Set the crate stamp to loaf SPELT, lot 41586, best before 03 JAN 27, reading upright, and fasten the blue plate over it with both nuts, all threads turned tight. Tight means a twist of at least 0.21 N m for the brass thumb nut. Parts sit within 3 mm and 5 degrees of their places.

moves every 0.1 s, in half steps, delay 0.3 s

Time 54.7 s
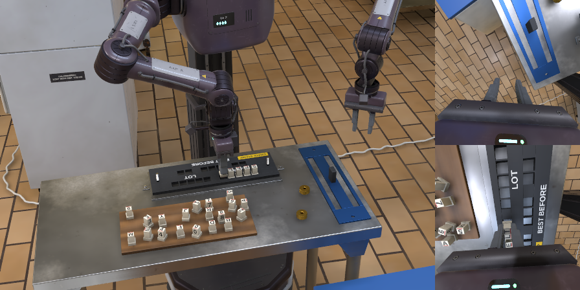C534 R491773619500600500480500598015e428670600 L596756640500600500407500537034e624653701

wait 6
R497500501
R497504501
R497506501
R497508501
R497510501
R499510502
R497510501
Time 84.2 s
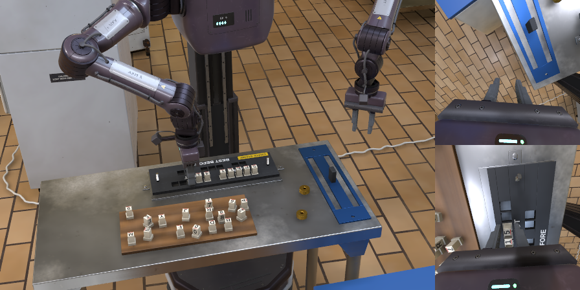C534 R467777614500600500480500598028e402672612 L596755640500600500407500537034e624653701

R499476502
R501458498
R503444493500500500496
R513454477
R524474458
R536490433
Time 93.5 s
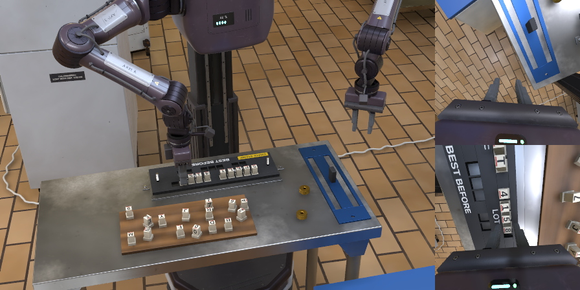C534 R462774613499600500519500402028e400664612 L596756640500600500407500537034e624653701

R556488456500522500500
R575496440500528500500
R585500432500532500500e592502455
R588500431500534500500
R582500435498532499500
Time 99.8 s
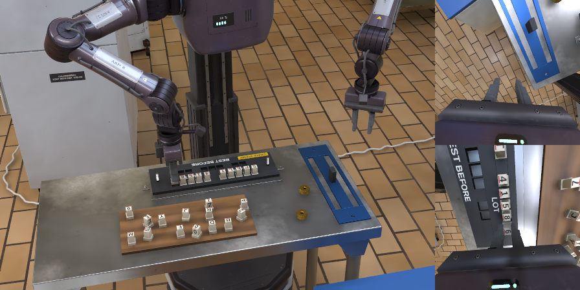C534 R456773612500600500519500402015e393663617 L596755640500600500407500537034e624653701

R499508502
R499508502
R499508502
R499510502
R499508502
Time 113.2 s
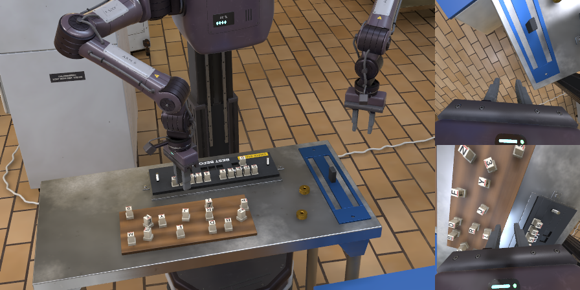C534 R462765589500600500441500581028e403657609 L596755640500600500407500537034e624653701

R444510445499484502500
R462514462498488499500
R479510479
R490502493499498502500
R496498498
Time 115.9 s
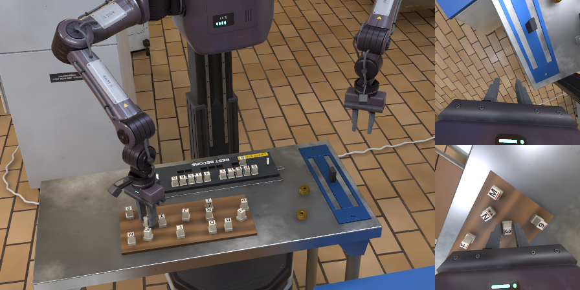C534 R441776568500600500425500566028e400661612 L596755640500600500407500537034e624653701

hold
hold
hold
hold
hold
R499488502e504492495
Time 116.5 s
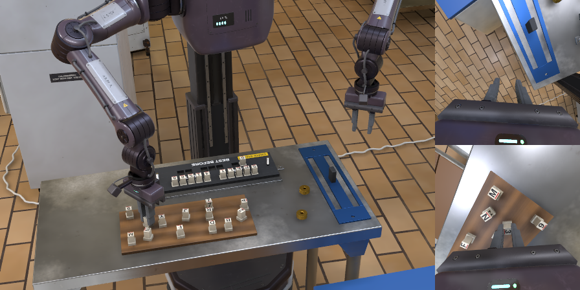C534 R441776568500600500425500566015e400661612 L596755640500600500407500537034e624653701

R499474502e501486498
R500452504500498500500e490480506
R503436508500496500500
R512444517500484500500
R525462532502468501500
R544482552502446501500e502502496
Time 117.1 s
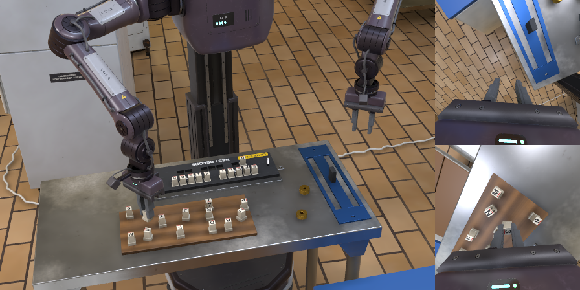C534 R441769568500600499424501565015e398658613 L596755640500600500407500537034e624653701

R562492569500426500500
R573498585500414500500
R580500593500406500500
R581500596500402500500
R581500596500400500500e561492460 Le498500495
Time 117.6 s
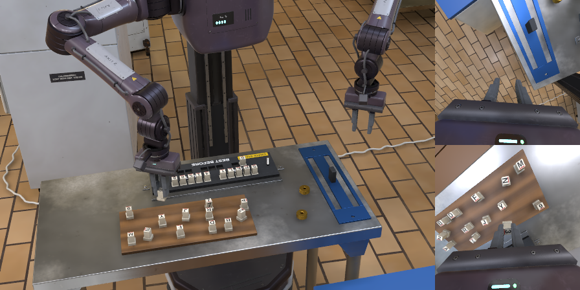C534 R452762581500600500402500522015e396656615 L596755640500600500407500537034e624653700

R582500594500400500500e576490456
R581498591500402500500e589498456
R582498594503404499500e604498458 Le499508497
R580500593503404499500
R574498588500410500500
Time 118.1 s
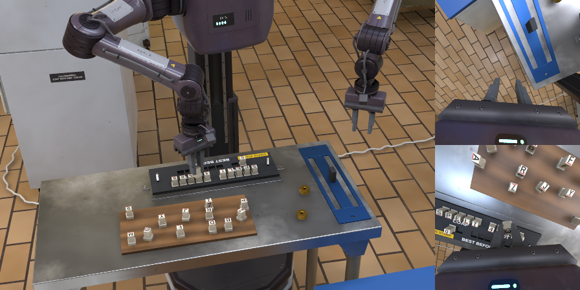C534 R476762606499600499426499433015e410655605 L596755640500600500407500537034e624652700

R564498579500420500500
R551504561501436498500
R536510541501456498500
R518524524500476500500
R506538511500488500500
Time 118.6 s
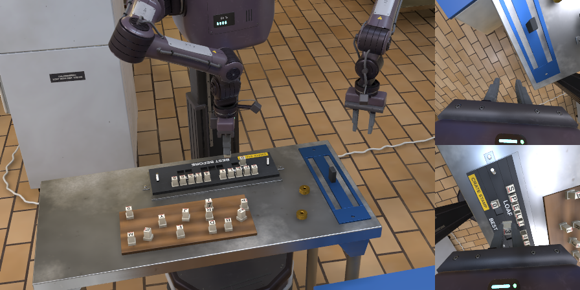C534 R496762630499600500502500400015e440655597 L596756641500600500407500537034e624653701

R500540504
R497534501
R497522501
R497510501
hold
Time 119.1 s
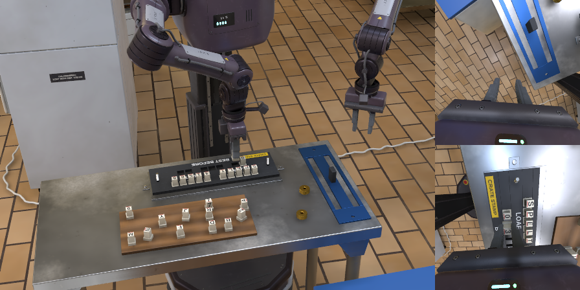C534 R501770634499600500520500402015e450661597 L596756640500600500407500538034e624653701

hold
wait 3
R496500500
hold
R496498500
hold
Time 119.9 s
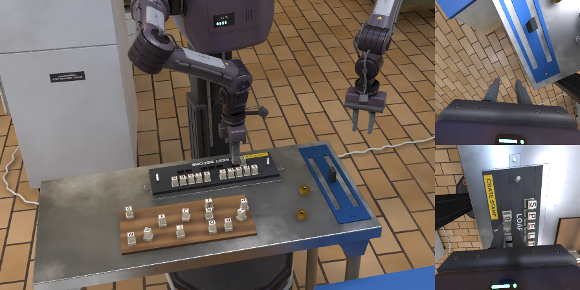C534 R501773634500600500520500402015e451663597 L596756640500600500407500537034e624653701

hold
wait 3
R499502502
R499504502501500498500
R497506501
R496508500
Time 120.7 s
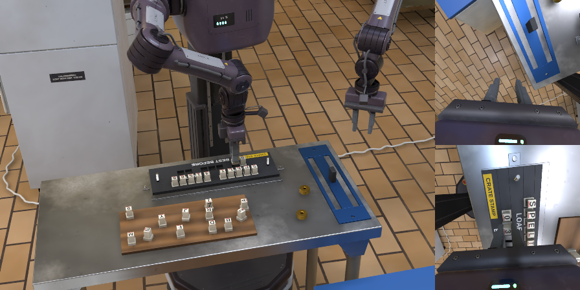C534 R500773634500600500520500402015e450663597 L596756641500600500407500537034e624653701

R497510501
R500510500
R497510501
R497508501
R497506501
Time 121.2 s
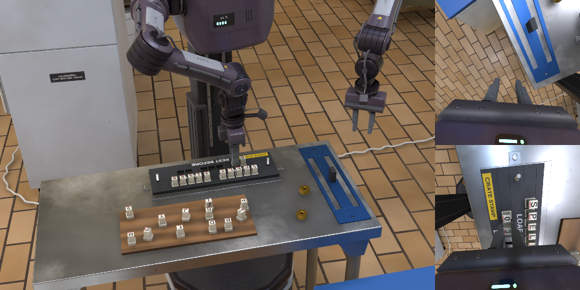C534 R500775634500600500520500402015e450664597 L596756640500600500407500537034e624653701

hold
hold
R497500501500500500513
hold
hold
hold
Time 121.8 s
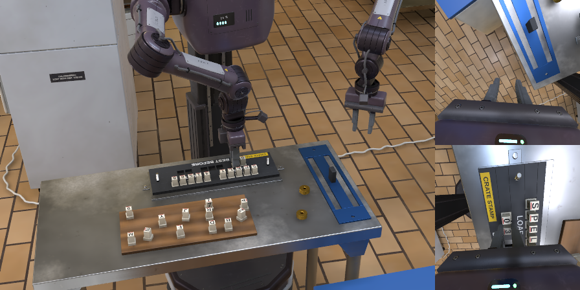C534 R500777634500600500520500402015e450666597 L596756641500600500407500537034e624653701

hold
hold
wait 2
R499488502
R497474501
R495454497e491462496
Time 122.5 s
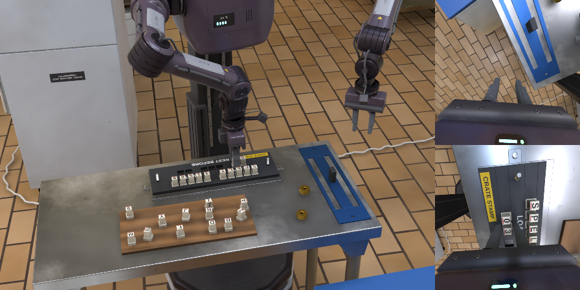C534 R500777634500600500520500402028e450666597 L596756641500600500407500537034e624653701

R491442491
R481456471500504500500
R468478450500508500500
R454492423500510500500
R444498403500512500500
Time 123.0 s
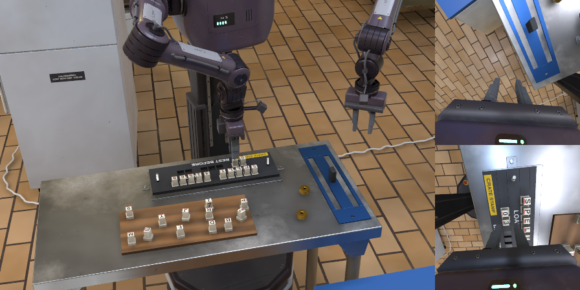C534 R499767632500600500519500402028e448659597 L596756641500600500407500537034e624653701

R438500393500512500500e404502517
R434500391500512500500e413510521
R434500391500514500500e423512523
R438498391500514500500e447512519
R439502399499514502500
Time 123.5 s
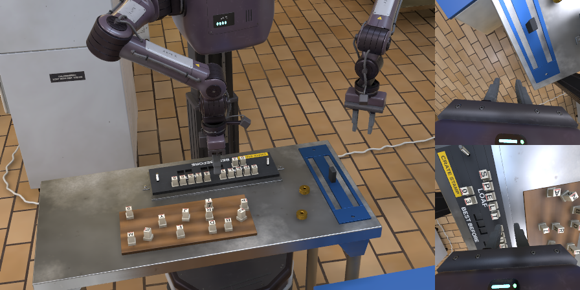C534 R485765607500600500509500400028e426655599 L596756640500600500407500537034e624653701

R446504408497512501500
R458510429498508499500
R470514451500506500500
R482510472
R494504489498502499500
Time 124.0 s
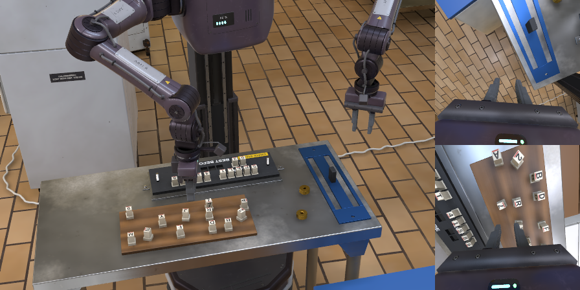C534 R469766579500600500496500400028e412656604 L596756640500600500407500537034e624653701

R498500499
hold
hold
hold
hold
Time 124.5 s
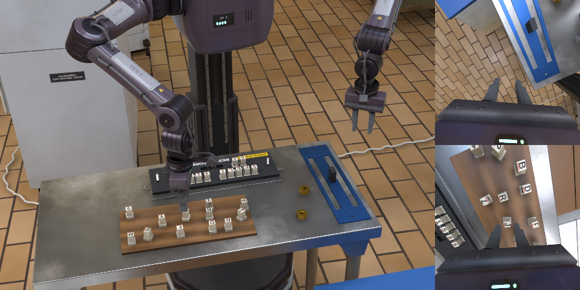C534 R466768574501600500494500400028e411657605 L596755640500600500407500537034e624653701

hold
R501498503
R503498504
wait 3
R496510503
R496520503
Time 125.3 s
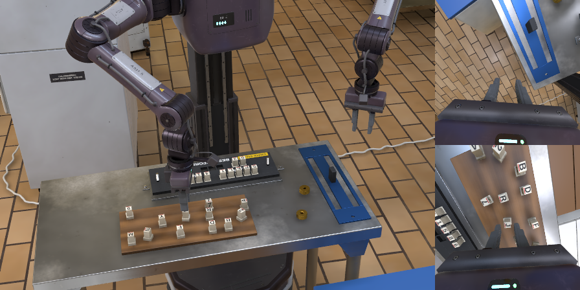C534 R466768574501600500494500400028e411657605 L596755640500600500407500537034e624653701

R496530503499498502500
R499534502
R499526502500500500500
R499512502
R499504502
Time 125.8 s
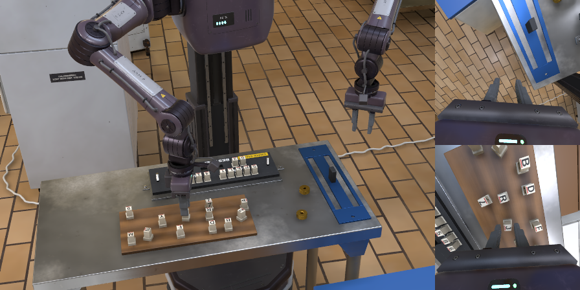C534 R466773574500600500495500400028e413659604 L596755640500600500407500537034e624653701

hold
hold
R499498502500500500472
hold
hold
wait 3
